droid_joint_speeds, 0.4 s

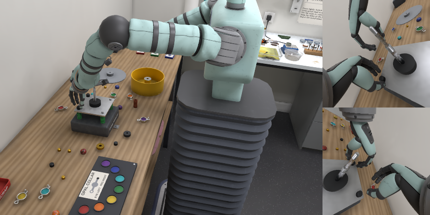R joints 58 11 -45 67 56 -75 40, 565 52 158, 0 0 -100, 82 57 0, 24, tips 13 21 104, 20 57 105, 5 58 105. L joints 97 41 -131 86 38 -9 90, 548 143 124, 0 0 -100, -81 58 0, 24, tips 12 -21 104, 20 -57 105, 5 -58 106. Torso joints 343. Base. Camera 99 1081 822, 10 -82 -57, -98 -17 7

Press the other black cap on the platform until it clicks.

[0.00, 0.00, 0.00, 0.00, 0.00, 0.00, 0.00, 0.69, 0.000, 0.000, 0.000, 0.000, 0.000, 0.000, 0.000, 0.000, 0.000, 0.10, -0.19, -0.17, -0.21, 0.11, 0.20, 0.00, 0.70, 0.000, 0.000, 0.000, 0.000, 0.000, 0.000, 0.000, 0.000, 0.000, 0.000, 0.000, 0.000, 0.000]
